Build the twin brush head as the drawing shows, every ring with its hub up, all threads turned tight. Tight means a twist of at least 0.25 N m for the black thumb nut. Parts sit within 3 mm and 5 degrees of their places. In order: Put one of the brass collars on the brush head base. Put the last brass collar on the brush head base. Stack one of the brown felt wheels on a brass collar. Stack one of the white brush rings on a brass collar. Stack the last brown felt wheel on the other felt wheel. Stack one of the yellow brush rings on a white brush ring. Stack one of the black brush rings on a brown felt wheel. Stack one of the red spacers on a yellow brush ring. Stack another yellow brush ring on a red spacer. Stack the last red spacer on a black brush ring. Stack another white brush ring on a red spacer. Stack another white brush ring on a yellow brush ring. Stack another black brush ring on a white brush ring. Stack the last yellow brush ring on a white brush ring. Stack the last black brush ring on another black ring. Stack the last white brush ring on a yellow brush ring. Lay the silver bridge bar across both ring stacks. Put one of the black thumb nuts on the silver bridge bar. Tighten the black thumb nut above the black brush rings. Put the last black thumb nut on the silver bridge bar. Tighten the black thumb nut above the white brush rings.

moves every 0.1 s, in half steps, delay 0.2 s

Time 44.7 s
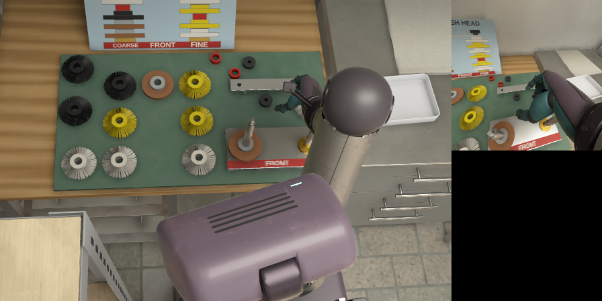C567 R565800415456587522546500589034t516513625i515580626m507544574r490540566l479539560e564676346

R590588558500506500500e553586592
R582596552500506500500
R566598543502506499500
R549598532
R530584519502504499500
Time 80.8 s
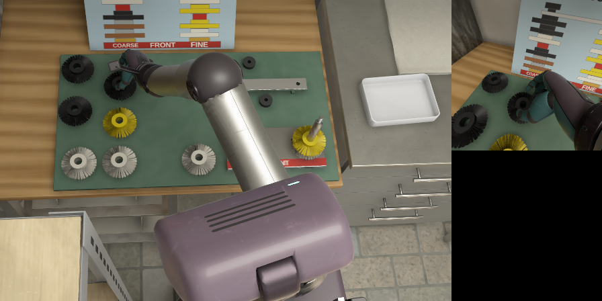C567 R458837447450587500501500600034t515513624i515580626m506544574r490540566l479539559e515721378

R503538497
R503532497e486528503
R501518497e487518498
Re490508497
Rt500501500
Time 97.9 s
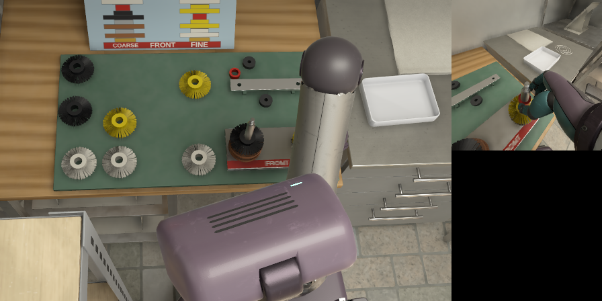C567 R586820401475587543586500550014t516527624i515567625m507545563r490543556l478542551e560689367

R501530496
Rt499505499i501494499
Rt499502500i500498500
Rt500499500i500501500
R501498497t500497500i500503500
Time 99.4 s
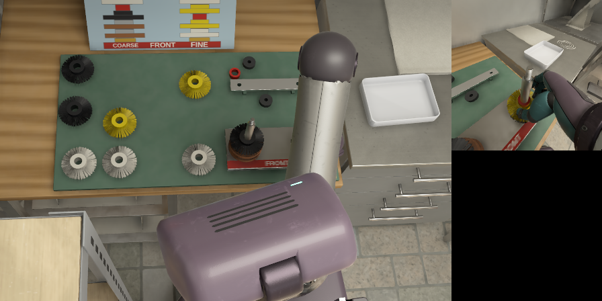C567 R586827401475587543586500550032t515515625i515579625m506544574r490541563l478540557e562700376

R501376497l500500501
R492372503500498500500l500500501
R479378512500494500500
R452412527500488500500
R423460548500480500500
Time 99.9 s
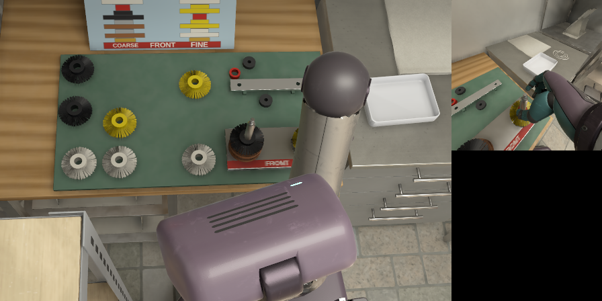C567 R586804401475587543586500551033t515514625i515580625m506544574r490541565l478539559e557679353

R401504564500474500500
R391534572500472500500
R391546572500470500500
R391550570501470502500
R392552567503472501500
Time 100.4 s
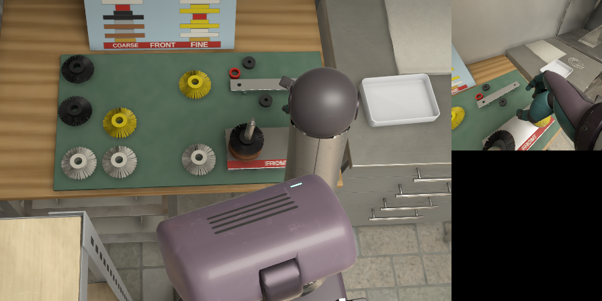C567 R568800413469587538577500564033t515514625i515580625m506544574r490541566l478539559e551674343

R392552567503472501500
R392554567503472501500
R393554569501472502500e456558562
R394554566500472500500e456560557
R394556566500472500500e460562556
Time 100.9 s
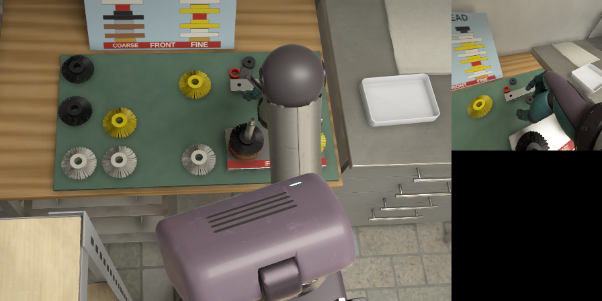C567 R544811428461587531562500578033t515514625i515580625m506544574r490541566l478539559e543684359

R396558566500472500500e464566555
R398564565501472502500e469572557
R406566560503476501500e472574554
R418564552503478501500e477574550
R439558538500484500500e482564540
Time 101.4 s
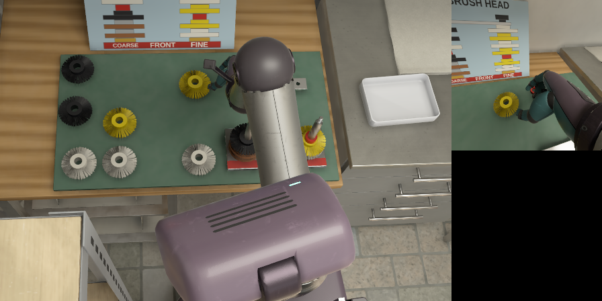C567 R519826443455587521543500590033t515514625i515580625m506544574r490541566l478539559e533701374

R462546524500490500500
R481532511
R493518505
hold
hold
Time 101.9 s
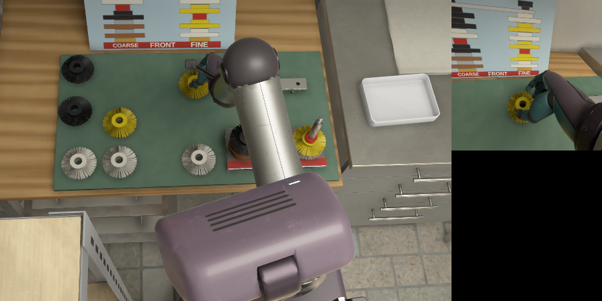C567 R510835449453587518536500593033t515514625i515580625m506544574r490541566l478539559e530710379

hold
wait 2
R502508499500498500500
R502520499
R504534499
R504540499
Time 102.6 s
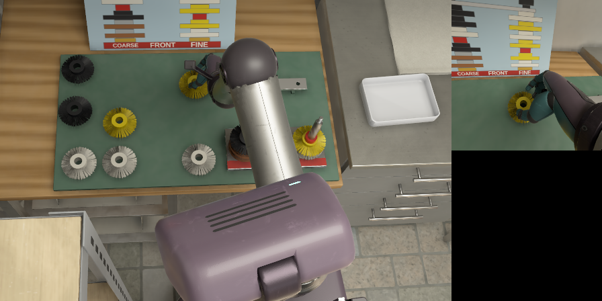C567 R510836449453587518536500593033t515514625i515580625m506544574r490541566l478539559e530711380

R503538497
R502530499
R501518497
hold
hold
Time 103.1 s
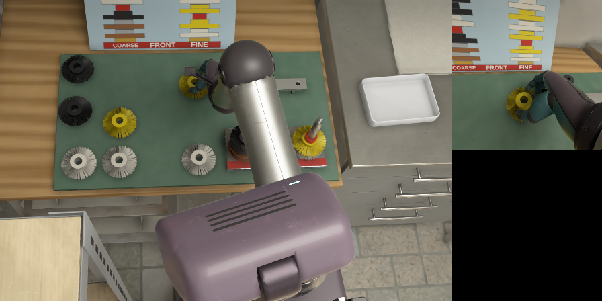C567 R510844449453587518535500594033t515514625i515580625m506544574r490541566l478539559e530718383

hold
Rt499506500i500494500
Rt499512500i500488500
Ri500488500
Rt499502500i500498500
Rt499507498i501493498m500500498r500500499l501500499
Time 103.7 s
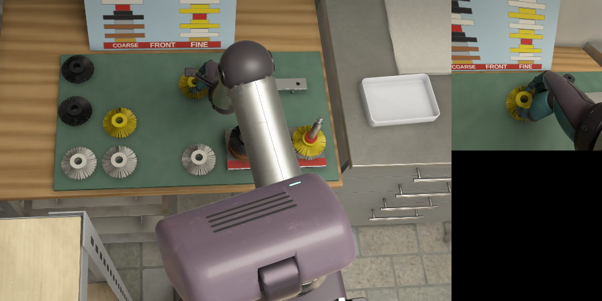C567 R510844449453587518535500594023t516520625i515572625m506544574r490541566l478539559e530718383

Rt500514497i502486497m500500497r500500497l501500497
R502498499t500516496i502484496m500500497
R503486497t500517496i502483496m500500497r500500497l501500497
R507470495t500517496m500500497r500500497
R516444490500504500500t500512498i501488498m500500497l500501498
R530426481500508500500t501507499i501493499m500500497r500500497l500500498
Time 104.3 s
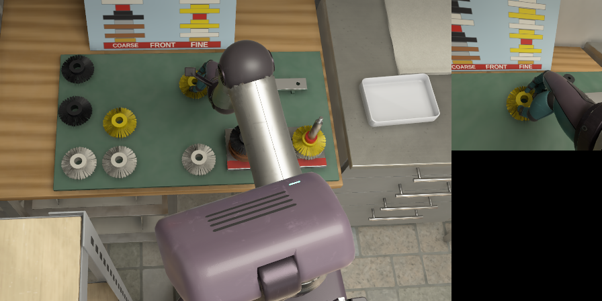C567 R510844449453587518535500594020t516522624i515571625m506544570r490540562l479540556e530718383

R546412469500512500500m500500497l500500498
R564408459500516500500m500500497r500501497l500501498
R580410449500518500500t501509498i501491498m500500497
R589416444501522502500t501510498i501490498m500501498l500501499
R593424438501524502500t501512497i501488497m500501498r500501499l500501499
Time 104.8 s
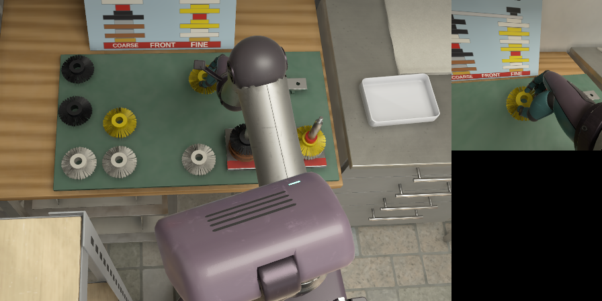C567 R519827444455587521542500591021t516522624i516571625m506544565r490541558l478541552e533704376

R595430437500524500500t501514497i501486497
R597434437500524500500t501516496i501485496r500501499e526436436
R599436436500524500500t501517496i502483496r500501499
R598436434500524500500
R600438434500526500500
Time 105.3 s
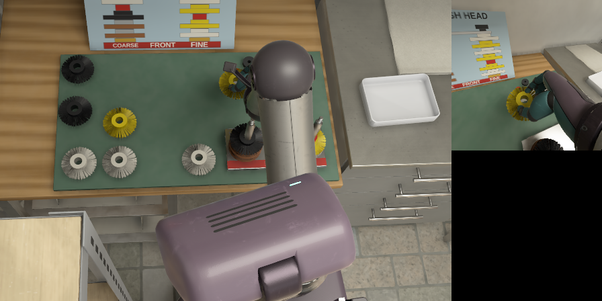C567 R538812431459586529557500582021t516522624i514570625m506545563r490542556l478542551e540688363

R600438436500526500500
R600438436500526500500
R600440436500526500500
R600444434500526500500t501515497i502485496
R602448433500526500500t501517497i502483496
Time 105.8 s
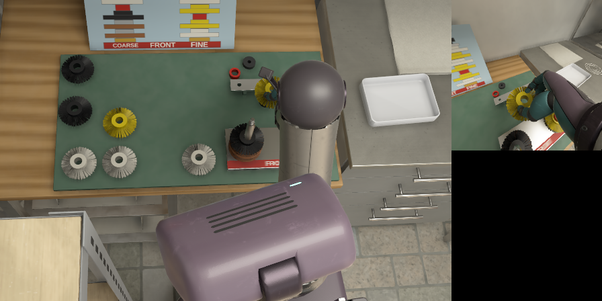C567 R559799418465586536572500570021t516522624i515570625m506545563r490543556l478542551e547676347

R600454434498526501500i503483496
R593470438498524501500t501512498i502489498
R579486447499520498500t501514497i502487497
R557504463499514498500t501512497i502488497
R533516478500508500500t501507499i501492499
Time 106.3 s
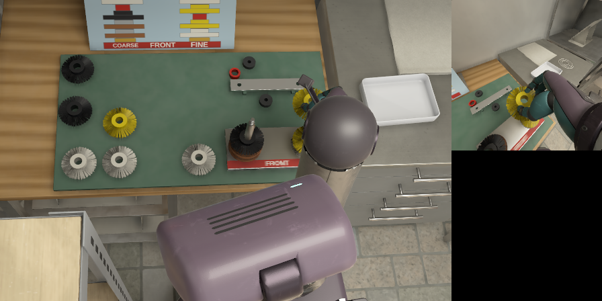C567 R580789405472586542583500555021t516522625i515571625m506545563r490543556l478542551e554669329

R515516488
R507510495500502500500
Rm500500501
hold
R501500497
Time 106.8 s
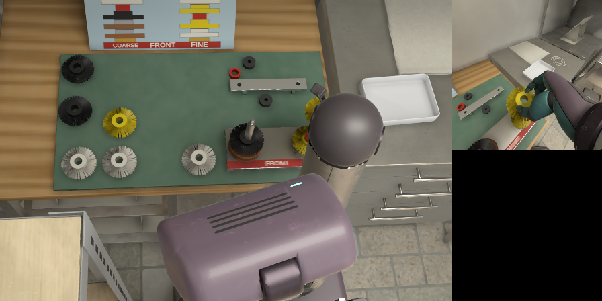C567 R586791401474586543586500551022t516521625i515571626m506545563r490543556l478542551e556669330

hold
hold
hold
hold
R500500500
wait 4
R501512497
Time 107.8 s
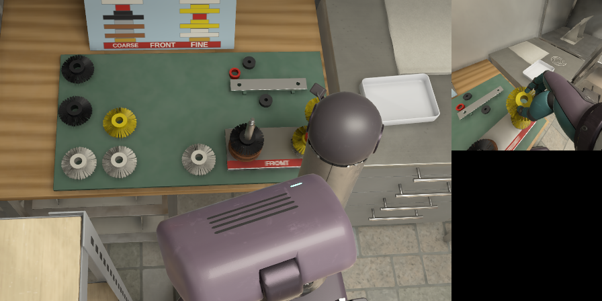C567 R586792401475587543586500551022t516521625i515571626m506545564r490543556l478542551e556669331

R501526497
R501542497
R502552499
R502556499
R501560497
R501568497
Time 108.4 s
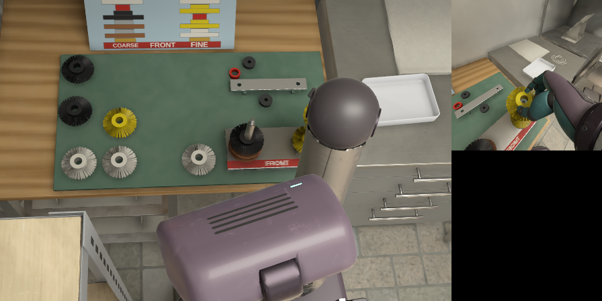C567 R586798401475587543586500551022t516521625i515571626m506545564r490543556l478542551e557672340

R501580497e508570609
R501586497e508582614
R501584497
R501566497
R501546497
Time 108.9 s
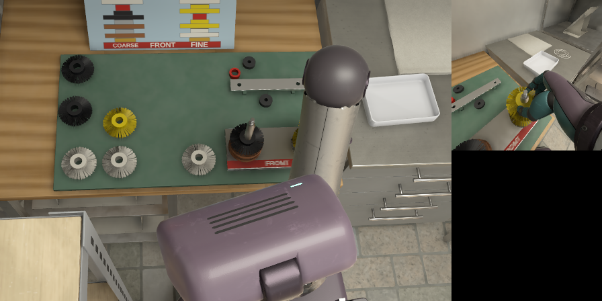C567 R586813401475587543586500551022t516521625i515570626m506545564r490543556l478542551e559684361

R501526496
R501514497t500506499i501495499
R501504497t500502500i500498500
R501498497t500499500i500501500
Rt500497500i500503500
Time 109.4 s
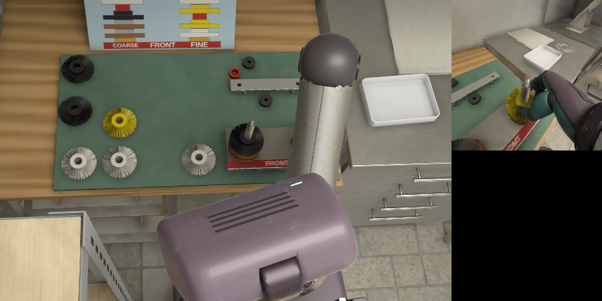C567 R586823401475587543586500551022t516521625i515570626m506545564r490543556l478542551e561695372

Rt500495500i500505500
Rt500492500i500509500m500499505r500500503l501498502
Rt499495500i500506500m500500506r500499504l500499502
Rm500500506r500497505l500498505
Rt499501500m500500505r500498505l500500504
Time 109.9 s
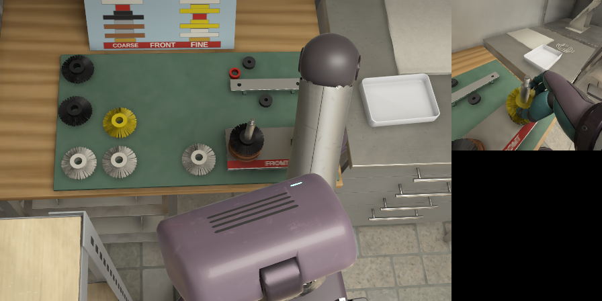C567 R586823401475587543586500551031t516515625i515577626m506544565r490543557l478541552e561695372

R500490500m500499504r500499505l500500502
R500476500r500501503l500500502
R499450498m500500502r500500502
R501424497m500500501
R501398497r500500501l501500501
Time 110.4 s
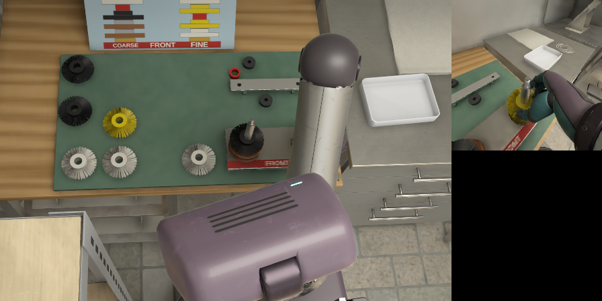C567 R586822401475587543586500551033t515514625i515580626m506543573r490540565l478540557e561693371

R499378498l501499502
R494382506500504500500t500502499i500497499
R479404520500514500500t501508499i501492499m500500499r500500499l500500499
R464436538500522500500t500503500i500497500m500500499r499500500l500501500
R447478554498530501500t501509499i501492499m500500498r500500499l500500499
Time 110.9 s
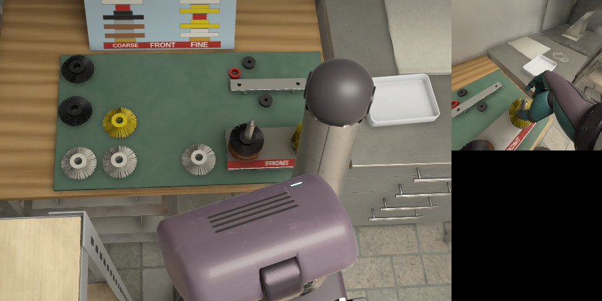C567 R586801401475587544586499550032t515515625i515579626m506544574r490540566l479539559e557675345

R438516566498536501500t500501500i500498500m500500501r500500501l500500501e356542543
R435542569500538500500t500499500i500501500
R438552566502536499500
R444554559502532499500
R451550553502524499500e288654516
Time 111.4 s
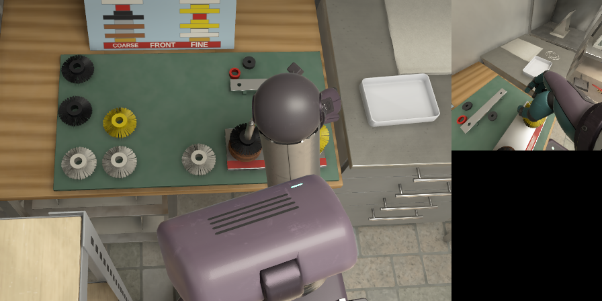C567 R577797413485587547595500531022t516521624i516572625m506543574r490540566l479539559e534677343

R454542550503516501500e294680493
R459536546503512501500e328684479
R463536545502512499500e371674477
R457548553502512499500e402678481
R445562568500510500500
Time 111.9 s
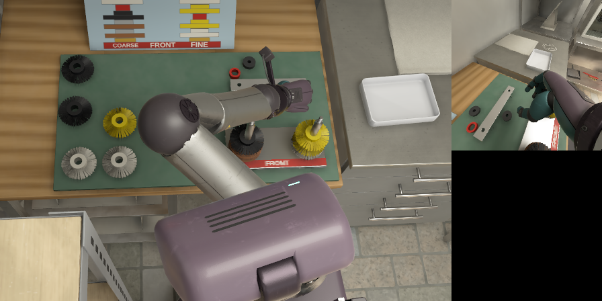C567 R566808425493587549599500514025t515519624i515574625m506544574r490540566l478539559e493708347

R434576578500506500500
R430580584500504500500
R430582584500500500500
R431580583500498500500
R436574577500496500500
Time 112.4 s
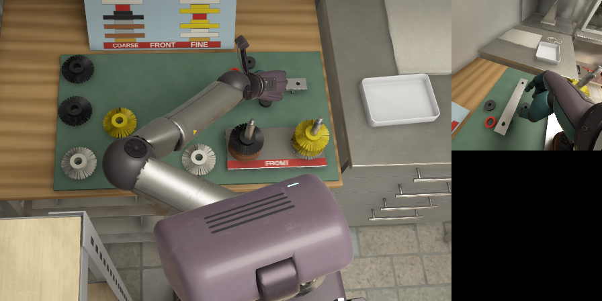C567 R554821439496587550600500508025t515519624i515574625m506544574r490540566l478539559e477744345

R445566568500494500500
R458550550
R471534533501494502500e513544512
R483518519e508528506
Re503510501
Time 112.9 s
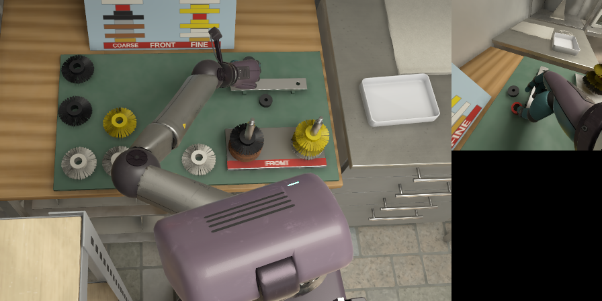C567 R541836456496587549600499510025t515519624i515574625m506544574r490540566l478539559e480764349

hold
hold
R502498499
hold
hold
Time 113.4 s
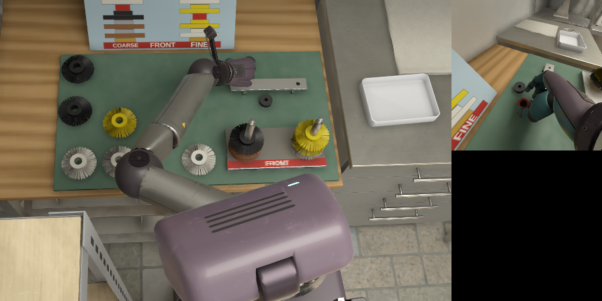C567 R538839458494587549599500512025t515519624i515574625m506544574r490540566l478539559e480767350

hold
hold
R504498499
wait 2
R502508499
R502520499
R501534497
R503542497
R503540497
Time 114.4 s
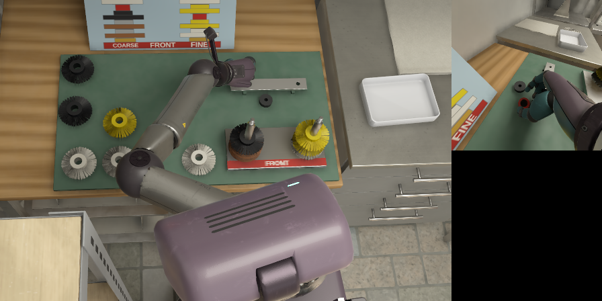C567 R538841458494587549599500512025t515519624i515574625m506544574r490540566l478539559e481768350

R503532497
hold
hold
R502500499
hold
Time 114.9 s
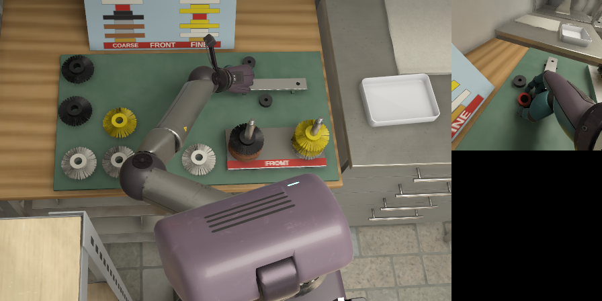C567 R538847458494587550599500512025t516519624i515574625m506544574r490540566l478539559e482773350

R502500499t499499500
hold
R502500499502500499500t499512500i499489500
Rt500511500i500489500
Rt500512500i500489500
Rt500504499i501496499r500500499
Rt500511497i501491497m500500497r500500497l500500498
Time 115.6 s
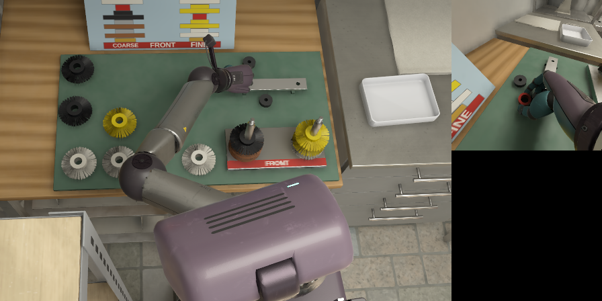C567 R538847458494586550599500512017t516524625i515567626m506543574r490540566l478539559e482773350

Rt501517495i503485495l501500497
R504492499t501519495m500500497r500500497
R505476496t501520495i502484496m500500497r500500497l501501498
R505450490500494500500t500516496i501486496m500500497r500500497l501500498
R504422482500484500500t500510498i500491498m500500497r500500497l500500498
